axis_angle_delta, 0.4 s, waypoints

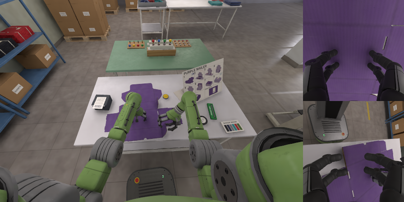R 393 -129 85, -26 56 -79, 18 83 52, 48, tips 18 -32 131, 18 32 130, -18 32 131, -18 -22 126. L 512 44 18, 2 -1 -100, 0 100 -1, 78, tips 19 46 147, 18 -48 147, -18 -46 146, -18 46 147. Base. Head -7 53. Camera 100 -10 777, 60 -7 -80, -12 -99 0

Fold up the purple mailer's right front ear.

right position: 0.0 4.8 -0.4; rotation: -0.86 0.14 0.48 4.0; gripper: 4.8; thumb: 0.0 0.0 0.0; index: 0.0 0.0 -0.1; middle: 0.0 0.0 -0.1; ring: 0.0 -0.7 0.6
left position: -0.4 0.0 -1.7; rotation: 0.33 0.84 0.44 0.8; gripper: 8.1; thumb: 0.0 0.0 0.0; index: 0.0 -0.3 0.1; middle: 0.0 0.0 0.0; ring: 0.0 -0.9 0.1
base: 0.0 0.0 0.0
